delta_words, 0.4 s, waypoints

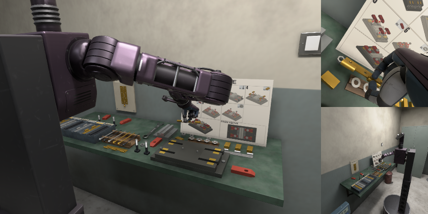R 115 359 898, 0 100 0, 64 0 77, 0, tips 15 29 90, 16 46 92, 6 38 53, -9 36 47, -18 35 43. Base. Camera 469, -1 29 96, 100 5 0

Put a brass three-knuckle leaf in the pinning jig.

R left 61 up 1 away 70 ccw 18t500504499i501495496m500500500r500500500l501499501 B500500500
